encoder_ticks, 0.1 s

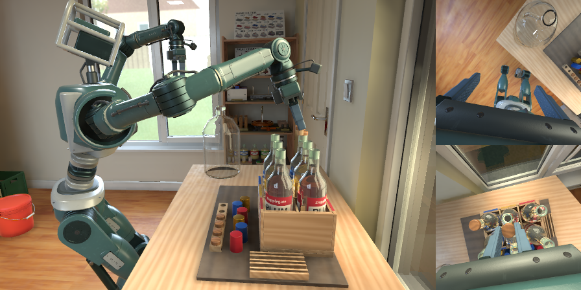R joints 120 60 -103 67 -93 91 34, 550 -506 341, 30 -17 -94, -48 -88 0, 25. L joints 154 29 -121 88 -38 99 -132, 388 151 460, 0 0 -100, 0 -100 0, 110. Torso joints 382. Base. Camera 30 -1167 509, 36 89 -26, 92 -38 -3
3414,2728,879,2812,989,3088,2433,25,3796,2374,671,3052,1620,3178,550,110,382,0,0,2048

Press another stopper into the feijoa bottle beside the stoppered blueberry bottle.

3401,2710,880,2774,991,3077,2415,0,3795,2374,670,3051,1620,3178,550,110,382,0,0,2048
